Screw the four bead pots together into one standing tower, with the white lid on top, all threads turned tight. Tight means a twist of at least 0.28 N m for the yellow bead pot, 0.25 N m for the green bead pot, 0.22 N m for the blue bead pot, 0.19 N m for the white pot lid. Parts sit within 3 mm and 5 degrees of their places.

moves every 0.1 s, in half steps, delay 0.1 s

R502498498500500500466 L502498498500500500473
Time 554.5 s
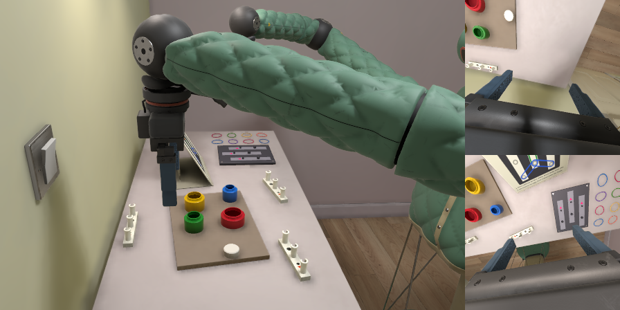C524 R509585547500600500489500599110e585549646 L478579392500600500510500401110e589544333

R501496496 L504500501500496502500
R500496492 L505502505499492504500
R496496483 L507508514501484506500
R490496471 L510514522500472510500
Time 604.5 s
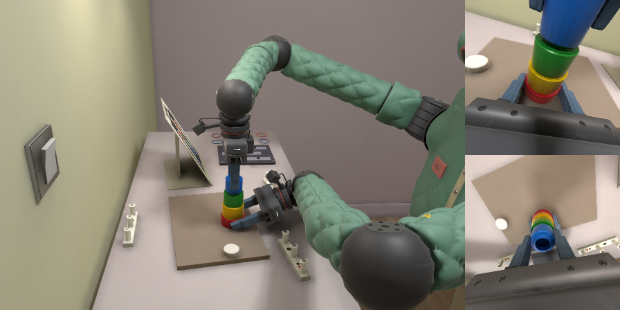C524 R503618467500600500498500600042e538557589 L501644467408537486485500599061e556585356

R502502500500618500500
R504502501500616500500e507472487
R504502501500614500500
R504502501502616500500e506472483
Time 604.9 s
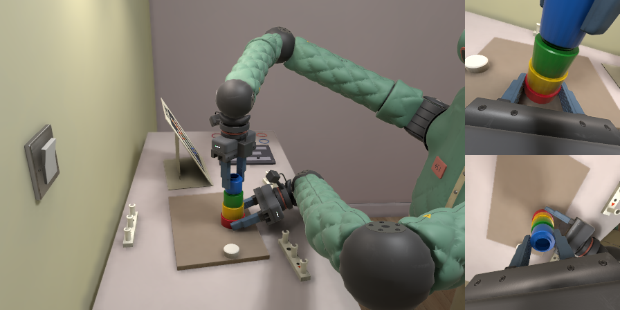C524 R503618468500600499573501568042e541549588 L501644467408538486485500599061e556585356

R502502500500616498500e507470479
R502502498500616498500
R502502498500614498500
R502502498500616498500e509466475
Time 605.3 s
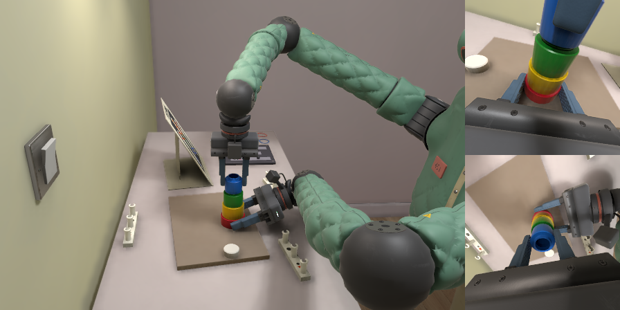C524 R504619468500600500600500492042e544541586 L501644467408538486485500599061e556585356

R502502498500616498500
R502502498500614500500
R502502498500616500500e513464470
R502502498500616500500
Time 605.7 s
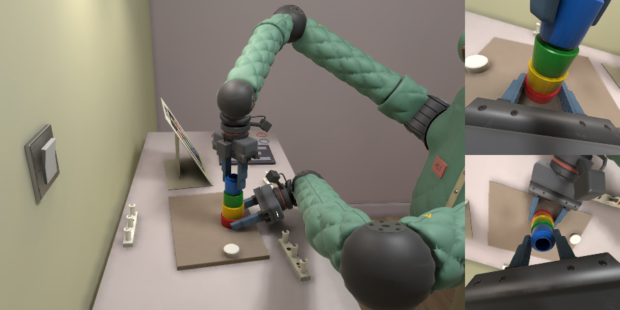C524 R504619468500600500561500421042e548532582 L501644467408538486485500599061e556585356

R502502498500614500500e516460465
R502502498500614500500
R502502500498618500500e519458459
R502502500498616500500
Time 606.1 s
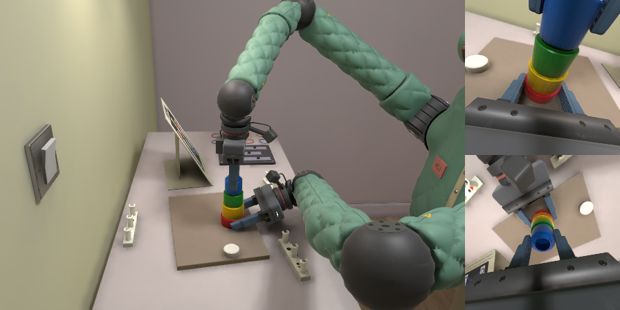C524 R504619467500600500482500402042e553522576 L501644467408538486485500599061e556585356

R500502500500616500500
R500502500500612500500e524458444
R500502500500614500500
R502502500500608500500
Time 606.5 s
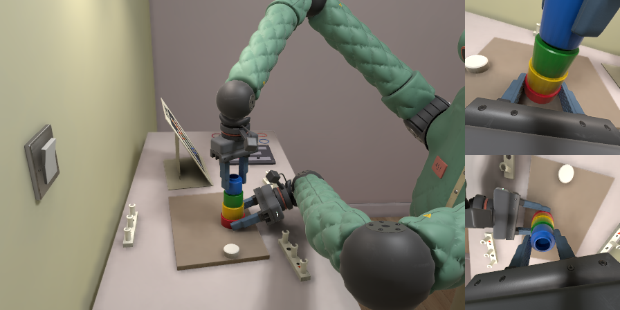C524 R504619467500600500415500447042e560511568 L501644467408537486485500599061e556585356

R502502500500568500500
hold
R502500502500504500500
hold
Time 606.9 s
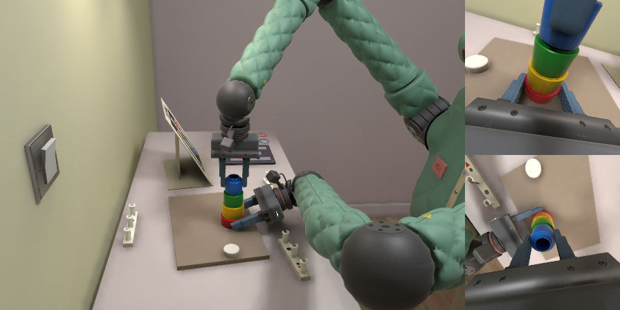C524 R504619467500600500400500496042e565504561 L501644467408537486485500599061e556585356

R502500502500500500510
hold
hold
R502500500
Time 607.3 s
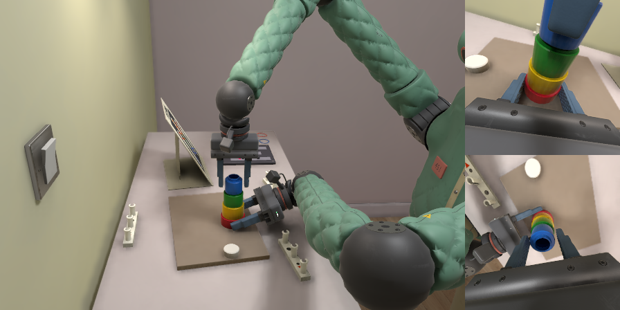C524 R504619467500600500400500497052e565504561 L501644467408537486485500599061e556585356

R502498500500492500500
R504498501500456500500e458552536
R502496500500414500500e440578561
R499498504500392500500
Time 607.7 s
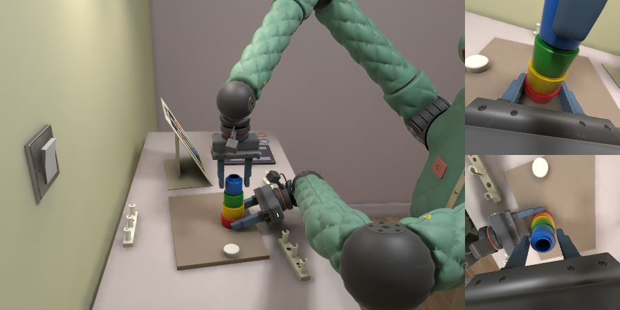C524 R504619467500600500403500476052e563506564 L502644467408537486485500599061e556585356

R502496502500386500500
R504498501500386500500
R502498500498386500500e461564530
R502498500498386500500
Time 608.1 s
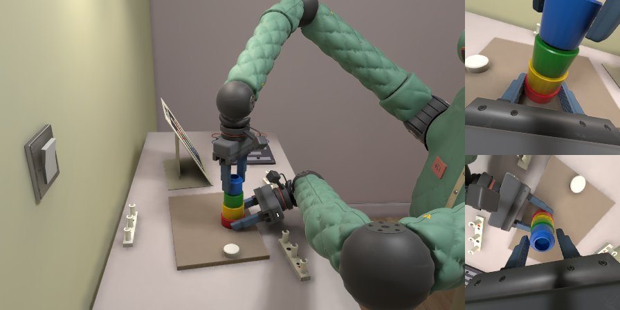C524 R504619467500600501452501412052e554520575 L502644467408537486485500599061e556585356

R502498500500386500500
R502498500500384500500e467560520
R502498500500384500500
R502496500498386500500
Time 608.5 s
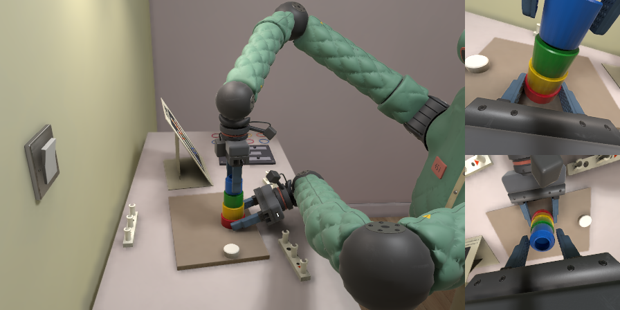C524 R503619467500600500533500406052e548531581 L502644467408537486485500599061e556585356

R502498500498388500500e473554513
R502498500500386500500
R504496499500384502500e478548508
R502498500500384500500
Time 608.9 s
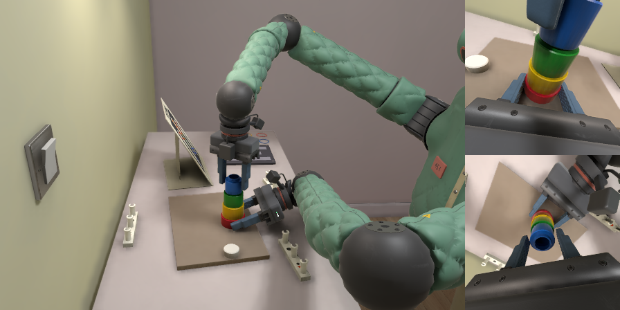C524 R504619467500600500592500460052e544540585 L502644467408537486485500599061e556585356

R502498502500384500500e479548504
R502498500500386500500
R502498500500384500500e481544502
R502498500500386500500
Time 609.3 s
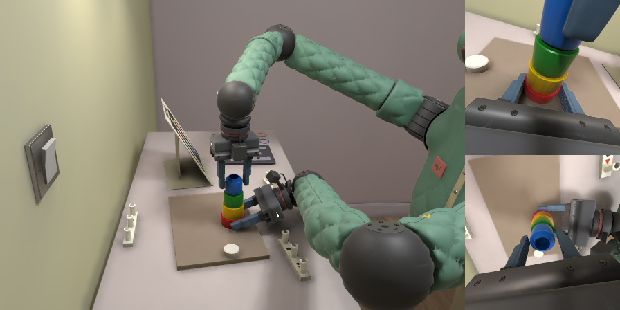C524 R504619467500600500591500542052e541549587 L502644467408537486485500599061e556585356

R502498500500386500500e484542501
R502498500500384500500
R502496500500386500500e486540499
R502498500500386500500
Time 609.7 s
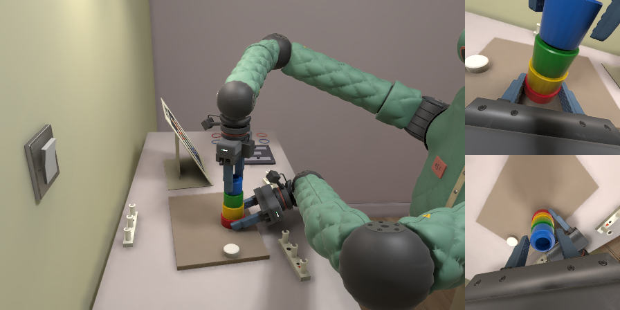C524 R504619467500600500530500595052e539556588 L502644467408537486485500599061e556585356

R502496500500386500500e487536495
R502498500500386500500
R502498500500392500500e489532496
R502498500500428500500
